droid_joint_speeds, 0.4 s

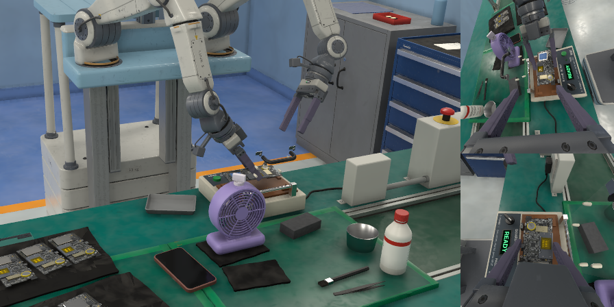R joints -19 57 103 -96 -33 37, 696 98 856, 4 59 -81, 100 -9 -1, 66. L joints 25 40 113 58 48 11, 698 214 960, 22 -59 -78, -96 0 -28, 80. Torso joints 764. Camera 2001 -669 1555, -81 43 -40, 46 89 4

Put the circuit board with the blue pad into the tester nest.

[-0.01, 0.08, -0.15, -0.14, -0.04, 0.11, 0.30, 0.00, 0.00, 0.00, 0.00, 0.00, 0.00, 0.00, 0.000]
